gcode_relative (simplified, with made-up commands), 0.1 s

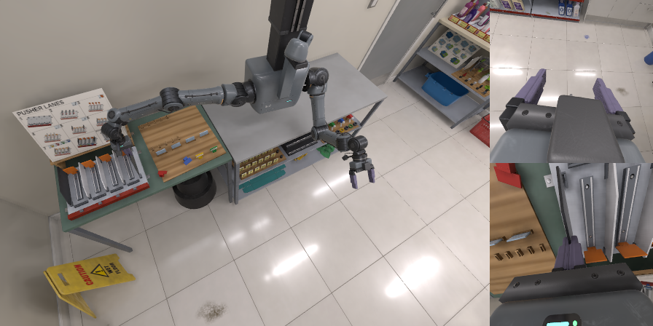R 42 -904 982, 0 0 -100, 14 -99 0, 3. L 674 219 1087, 78 0 -62, 0 -100 0, 94. Base. Camera 891 -545 2075, -46 20 -87, 34 94 4

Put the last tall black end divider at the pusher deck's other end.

T1 G91 G1 X0.3 Y-0.7 Z-1.6 A0.0 B0.0 C0.0 S0.1
